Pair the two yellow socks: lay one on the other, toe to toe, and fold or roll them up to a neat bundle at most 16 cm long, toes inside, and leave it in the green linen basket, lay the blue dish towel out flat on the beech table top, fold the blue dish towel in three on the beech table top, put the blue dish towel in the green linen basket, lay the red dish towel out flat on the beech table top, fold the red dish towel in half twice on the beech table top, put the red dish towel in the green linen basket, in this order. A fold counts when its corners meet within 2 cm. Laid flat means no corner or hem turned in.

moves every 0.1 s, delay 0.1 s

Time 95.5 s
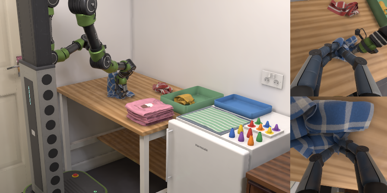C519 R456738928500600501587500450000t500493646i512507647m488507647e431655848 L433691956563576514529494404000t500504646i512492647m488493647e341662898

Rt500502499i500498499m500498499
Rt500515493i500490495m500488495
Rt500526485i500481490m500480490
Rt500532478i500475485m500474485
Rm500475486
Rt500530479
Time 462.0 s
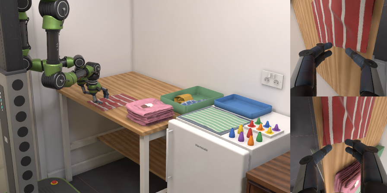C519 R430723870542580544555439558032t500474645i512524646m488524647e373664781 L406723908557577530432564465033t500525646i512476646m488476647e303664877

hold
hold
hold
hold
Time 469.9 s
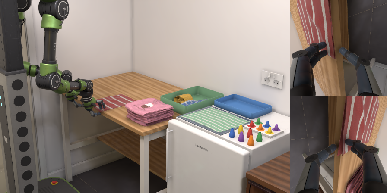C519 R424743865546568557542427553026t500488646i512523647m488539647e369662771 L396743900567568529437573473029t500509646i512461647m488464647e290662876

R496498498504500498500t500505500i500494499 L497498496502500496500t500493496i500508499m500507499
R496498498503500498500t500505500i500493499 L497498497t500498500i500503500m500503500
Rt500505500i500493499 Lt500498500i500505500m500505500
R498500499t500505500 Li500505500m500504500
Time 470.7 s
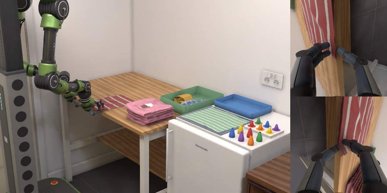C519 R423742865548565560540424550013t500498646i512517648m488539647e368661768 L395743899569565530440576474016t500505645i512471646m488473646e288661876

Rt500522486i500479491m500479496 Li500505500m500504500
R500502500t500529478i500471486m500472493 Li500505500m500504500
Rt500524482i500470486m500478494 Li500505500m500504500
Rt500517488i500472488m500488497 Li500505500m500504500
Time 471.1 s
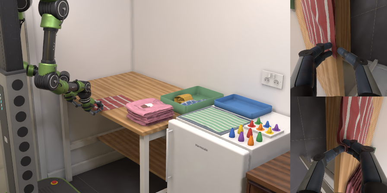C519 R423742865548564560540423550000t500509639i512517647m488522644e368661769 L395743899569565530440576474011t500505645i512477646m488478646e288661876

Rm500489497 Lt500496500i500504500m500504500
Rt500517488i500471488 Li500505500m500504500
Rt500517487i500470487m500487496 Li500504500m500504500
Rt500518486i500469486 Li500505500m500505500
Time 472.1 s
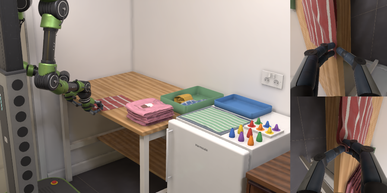C519 R423742865548564560540423550000t500509639i512517647m488522644e368661769 L395742899570565530440576474002t500503646i512483648m488484648e287661876

Lt500480488i500519492m500518492
Lt500471479i500527487m500527487
L499503500t500472479i500528486m500528486
Li500526487
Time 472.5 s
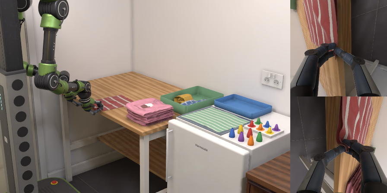C519 R423742865548564560540423550000t500509639i512517647m488522644e368661769 L396741899570564530441577475000t500497643i512487646m488486646e287661876

L498504500
Lm500526488
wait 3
R499496499499502500500 L498499500500499501500
R497491498499503500500 L498493500500497501500
R496485498499504500500i500469486 L499488500500496500500t500475481
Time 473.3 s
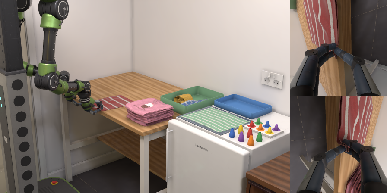C519 R423742865549565559541424550000t500509639i512517647m488521644e368661768 L395741899570565531440576474000t500497643i512487646m488487646e287661876

R497480499500504500500t500516488i500471488m500489497 L501481500500496499500
R499466501501503499500t500512492i500476490m500494498 L501468501500497499500
R500453502t500507496i500480493m500498500 L502453503500498498500
R501442503502501498500t500504498i500483494m500501500 L503442504501499498500
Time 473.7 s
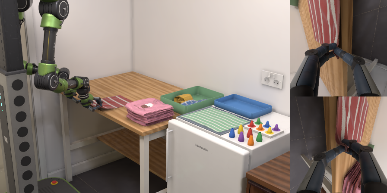C519 R422732865551564557542423548000t500508640i512516648m488522644e368660765 L396732899569564534442577472000t500497643i512487646m488487646e284660876

R502437504502501498500 L502437504501500497500
R500435503504500497500t500508495i500480492m500496499 L501435503502500496500
R498434501505500496500t500511493i500477490m500493498 L498434501503500494500
R495435499506500494500t500513491i500475489m500490497 L495435499504500492500
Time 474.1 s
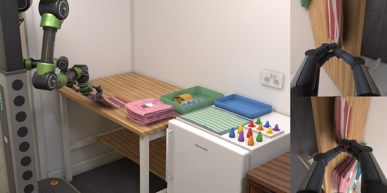C519 R422712866553561559540421546000t500508640i512516648m488523645e366659761 L396711900571561534445579473000t500497643i512487646m488487646e280659876

R494434498507500493500t500516488i500472487m500488496 L493435497505500491500
R492435496508500492500t500518486i500470485m500486495 L492435496505500490500
R491436495509500492500t500519485i500469485m500486495 L491435495506500489500
R488439492512500490500 L488439492507500486500
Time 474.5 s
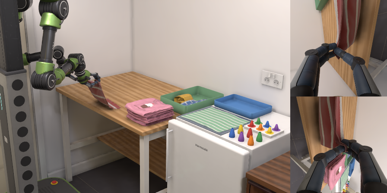C519 R420690865557552564534414539000t500508640i512515648m488520644e367657755 L394690899577551537454586478000t500497643i512487646m488487646e274656877

R484445489514500488500 L484445489508500484500
R480456485513500489500 L480456485507500485500
R478467483511500491500t500517487i500471486m500489496 L478467483506500487500
R483480487507500494500t500518487m500488496 L483480487
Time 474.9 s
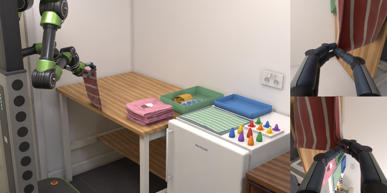C519 R415674861562536570524407527000t500508640i512515648m488520644e372651742 L388674895584536541468593485000t500497643i512488646m488488646e263650886

Rt500514491i500475489m500492498 L490490493502500495500
Rt500509495i500479492m500497500
Rt500505497i500483493m500501500
Rt500505497i500482493
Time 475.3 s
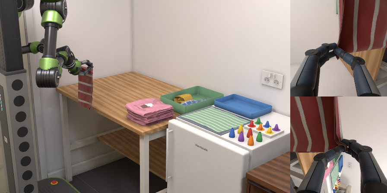C519 R412672859563532571521405524000t500508641i512516648m488522645e377648738 L386672893585531541472595486000t500497643i512488646m488488646e260648891

hold
hold
Rm500498500
R499501500
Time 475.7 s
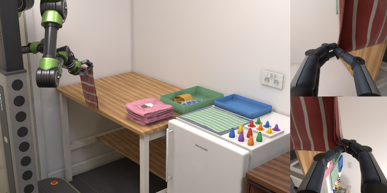C519 R412672859563531571521405524000t500507641i512515648m488523645e377648738 L386672893586531541472595486000t500497643i512488646m488488646e260648891

hold
hold
hold
hold
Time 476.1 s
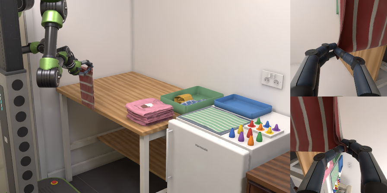C519 R412672859563532571521405524000t500507641i512515648m488523645e377648738 L386672893585531541472595486000t500497643i512488646m488488646e260648891

hold
hold
hold
hold
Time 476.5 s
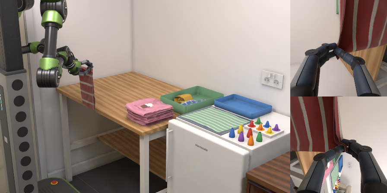C519 R412672859563532571521405524000t500507641i512515648m488523645e377648738 L386672893586531541472595486000t500497643i512488646m488488646e260648891

hold
hold
hold
hold
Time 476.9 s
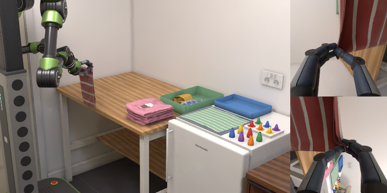C519 R412672859563532571521405524000t500507641i512515648m488523645e377648738 L386672893586531541472595486000t500497643i512488646m488488646e260648891

hold
hold
hold
hold
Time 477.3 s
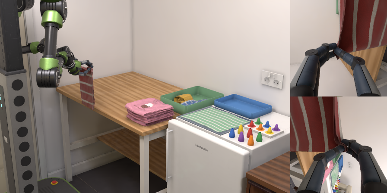C519 R412672859563532571521405524000t500507641i512515648m488523645e377648738 L386672893586531541472595486000t500497643i512488646m488488646e260648891

hold
hold
hold
R501513500494500505500 L500513500497500507500
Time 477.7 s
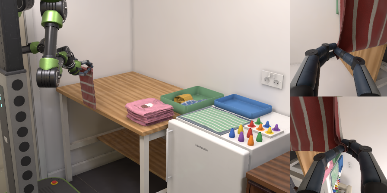C519 R412672859563532571521405524000t500507641i512515648m488523645e377648738 L386672893586531541472595486000t500497643i512488646m488488646e260648891

R502525500488500510500 L501526501494499514500
R504534502484500514500 L504535503491499520500
R508534506484500515500 L509536507490500521500
R520529515487500513500t500509495i500480492m500495499 L520530515492500517500
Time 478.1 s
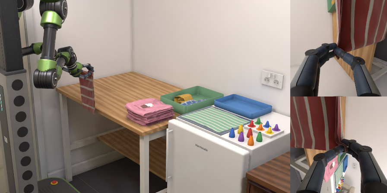C519 R413683860557551564534414538000t500507641i512515648m488523645e371653746 L387683895577551538454586478000t500497643i512488646m488488646e266652883

R532522524490500509500t500511493i500477490m500493498 L532523525494500512500
R542517532493500506500i500478490 L541517532496500508500
R546515535495500505500i500477490 L545514535497500506500
R547515535496500504500t500506496i500482492m500499499 L546515536498500505500
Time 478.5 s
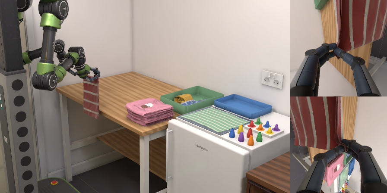C519 R424689868553560560539420545000t500508641i512515648m488521645e368660765 L398689903572559536446580474000t500497643i512488646m488488646e284660875

R547517534497500503500t500505497i500482493 L546516536498500504500
R545518534498500502500t500508495i500480492m500497499 L545518535
R545519533498500501500t500511493i500477490m500493498 L544519534499500502500
R544520533498500501500t500514490i500475488m500491497 L544520534499500502500
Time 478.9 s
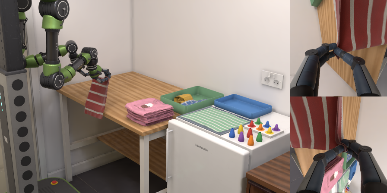C519 R439695879551563558542422547000t500507640i512515648m488522644e374664783 L413695914570563534443578473000t500497643i512488646m488488646e303664877

R544520533498500501500t500517488i500473486m500489496 L544521534499500502500
R544521533498500502500t500519486i500470485m500487496 L544521534499499503500
R542522532498500502500t500520484i500469484m500486495 L541522532499500503500
R533526525497501502500t500520485 L532526525498500504500
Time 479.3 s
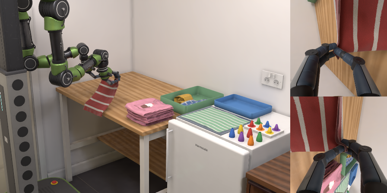C519 R454702890550565557543424549000t500508640i512515648m488520644e384664798 L427702925568565534441576471000t500497643i512488646m488488646e320664882

R520531515497501503500 L520531516498500504500
R500535499497500503500 L499535500
R481536485497500502500 L481536486499500503500
R467534475 L467534475
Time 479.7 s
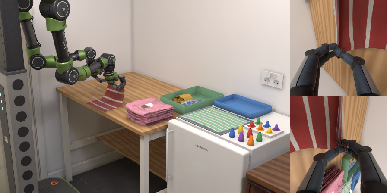C519 R457713893548569554546427551000t500508640i512515648m488520644e387664801 L431713928565568532438573470000t500497642i512488646m488488646e324664884

R460532470t500515489i500473487m500491497 L460532470
R459530468t500511493i500478490m500496499 L458530468
R461529469t500505497i500483493m500501500 L460529470
R472521478 L471521479
